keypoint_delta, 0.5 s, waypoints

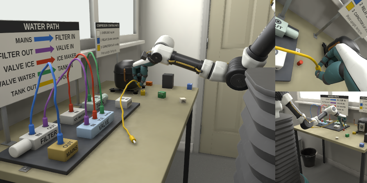R 9 258 1116, -6 98 19, -75 -17 64, 1, tips 14 35 124, 16 58 125, 6 45 63, -10 43 56, -22 42 51. Base. Camera 353, 0 26 97, 100 0 0

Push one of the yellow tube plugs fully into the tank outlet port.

R432490506443493431451496428t505525490i505477489m500500501r500500500l500500500 B500500500
